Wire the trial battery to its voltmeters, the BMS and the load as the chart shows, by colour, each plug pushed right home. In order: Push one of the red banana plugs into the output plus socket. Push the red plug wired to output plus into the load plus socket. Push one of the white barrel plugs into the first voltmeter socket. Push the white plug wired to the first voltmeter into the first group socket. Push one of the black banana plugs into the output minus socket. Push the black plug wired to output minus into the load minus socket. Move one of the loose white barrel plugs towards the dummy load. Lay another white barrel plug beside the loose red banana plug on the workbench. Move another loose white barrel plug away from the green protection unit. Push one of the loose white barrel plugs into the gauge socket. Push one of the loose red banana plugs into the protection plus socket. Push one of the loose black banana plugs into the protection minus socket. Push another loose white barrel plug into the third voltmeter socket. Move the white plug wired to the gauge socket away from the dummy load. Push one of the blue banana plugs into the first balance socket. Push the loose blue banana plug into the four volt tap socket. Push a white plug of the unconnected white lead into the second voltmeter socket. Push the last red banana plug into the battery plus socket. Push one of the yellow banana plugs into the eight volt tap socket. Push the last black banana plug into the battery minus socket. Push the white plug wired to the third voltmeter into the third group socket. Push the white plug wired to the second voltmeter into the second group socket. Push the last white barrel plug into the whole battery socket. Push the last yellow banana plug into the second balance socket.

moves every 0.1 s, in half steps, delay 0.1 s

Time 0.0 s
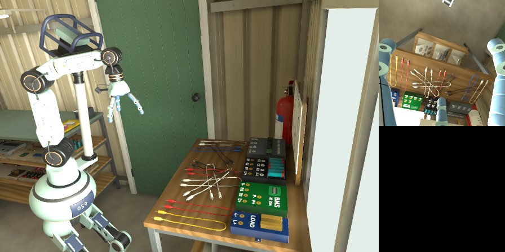C523 R416591519501600500549500587142t500418647i571541647m429541647e330546521

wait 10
R500496500
R500486500e500486500
R500472500e499470503
R500460500e499460503
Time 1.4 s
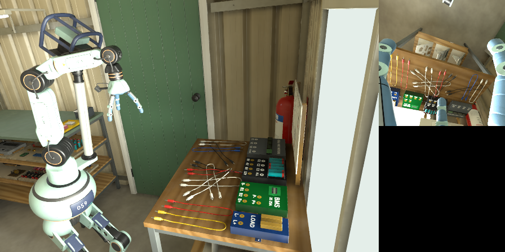C523 R416587519501600500549500587142t500418647i571541647m429541647e330543521

R500450500e501460502
R500446500e503460501
R502454499e501460502
R502458499e501460502
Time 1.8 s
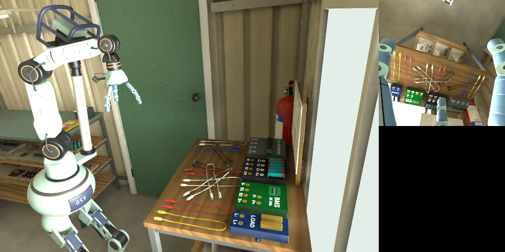C523 R416576519501600500549500587142t500418647i571541647m429541647e331534522

R500458500e500460500
R500458500e498458501
R500456500e498456501
R502458499e498454501
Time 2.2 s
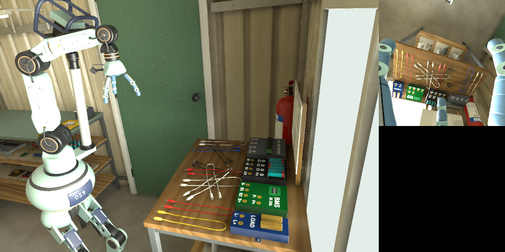C523 R416568519501600500549500587142t500418647i571541647m429541647e331527522

R502460499e498454501
R500460500e496454501
R500466500e494454502
R500478500e494456502
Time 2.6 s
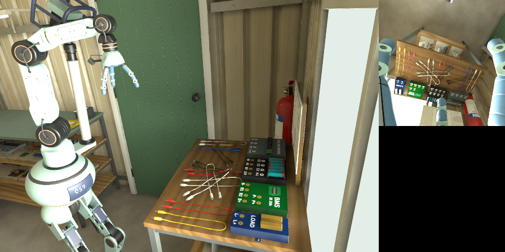C523 R416559519501600500549500587142t500418647i571541647m429541647e331517522

Re496474501
R500502500
hold
hold
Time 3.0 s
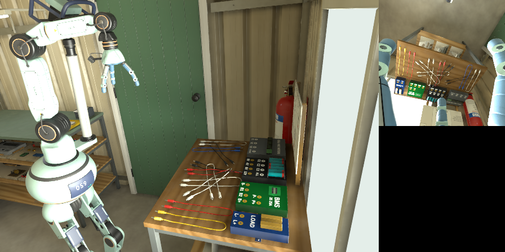C523 R416558519500600500549500587142t500418647i571541647m429541647e330511523

hold
hold
B503502501
B508506503
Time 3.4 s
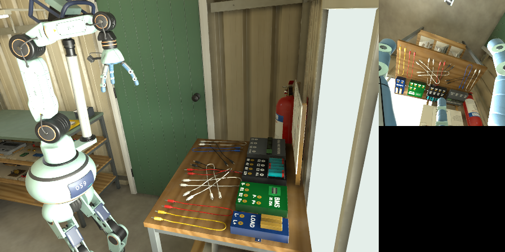C523 R417557519501600500549500587142t500418647i571541647m429541647e331511523

B514512506
B520517508
B525522511
B530526513
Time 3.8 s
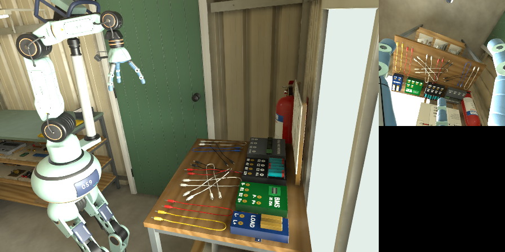C523 R425557522501600500548500588142t500418647i571541647m429541647e337511524

B535530514
R504500501 B538532515
B540535517
B541536518
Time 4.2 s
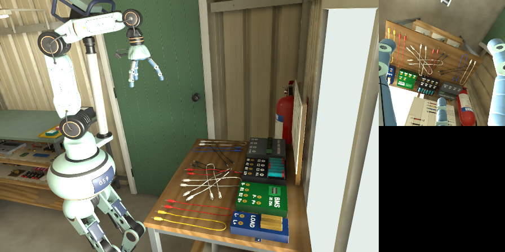C523 R449557532501600500543500590142t500418647i571541647m429541647e362511530

B542536518
B542536518
B542536518
B540534517
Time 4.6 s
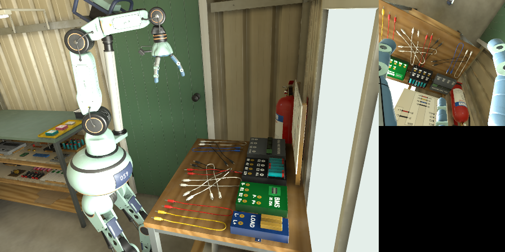C523 R472557544501600500538500593142t500418647i571541647m429541647e386511537

B537532515
B533528513
B529524512
B524520510
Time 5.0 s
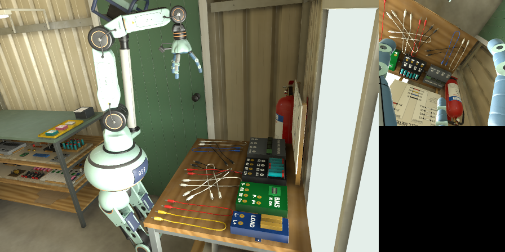C523 R491557554501600500534500594142t500418647i571541647m429541647e405511543

B518516508
B512511505
B506505503
hold
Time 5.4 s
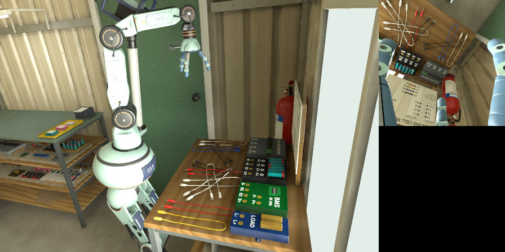C523 R498557558501600500532500595142t500418647i571541647m429541647e412511546

hold
hold
hold
hold
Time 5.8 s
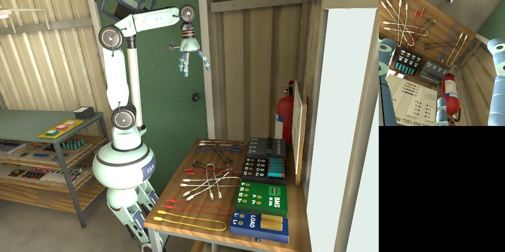C523 R497557558501600500532500595142t500418647i571541647m429541647e412511546

hold
hold
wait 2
E496509
E488530
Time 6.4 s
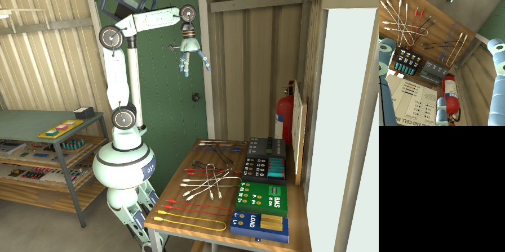C523 R497557558501600500532500595142t500418647i571541647m429541647e412511546

E480551
E477557
E483543
hold
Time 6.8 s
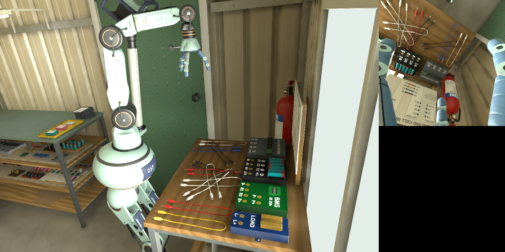C523 R497557558501600500532500595142t500418647i571541647m429541647e412511546

hold
hold
hold
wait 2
R499502498501508498500t500504500i496498500m504498500
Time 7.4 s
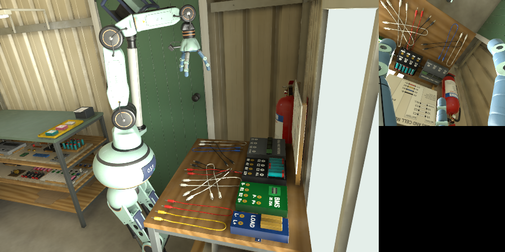C523 R497557558501600500532500595142t500418647i571541647m429541647e412511546

R498504494501520496500t500512500i490494500m510494500
R494512485501534496500t500512500i490494500m510494500
R491522476503548495500t500509499i491495499m509495499
R488532468503556497500t500506500i491495500m509495500
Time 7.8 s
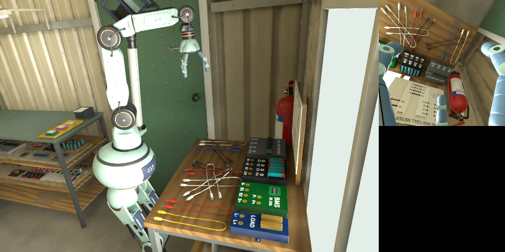C523 R497559556504600501550498587123t500430647i560535647m440535647e408511546

R487536462504558499500t500505500i490495500m510495500
R488538458502560499500t500506500i490494500m510494500
R487540456502560499500t500507500i490494500m510494500
R485542455502560499500t500508500i490494500m510494500
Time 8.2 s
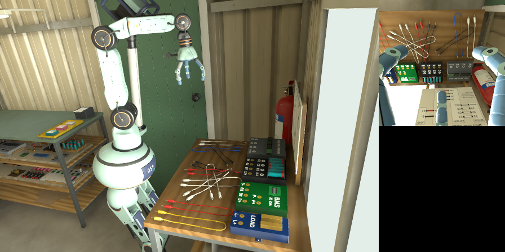C523 R494566548505600501579495561103t500437647i550529647m450529647e404511546

R485542455501558502500t500508500i490494498m510494498
R484544453501558502500t500508500i490494494m510494494
R486544452501560502500t500508500i490494490m510494490
R484544453501560502500t500508500i489494488m511494488
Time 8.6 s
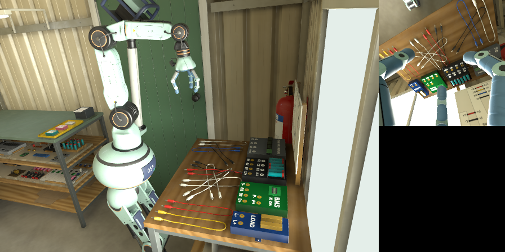C523 R491577537505600501599495514073t500448647i535520643m465520643e401511549

R484546453501560502500t500512494i490494492m510494492
R484546453501560502500t500512491i490495496m510495496
R485546450501560502500t500512489i491495499m509495499
R485546450501558504500t500512491i495497499m505497499
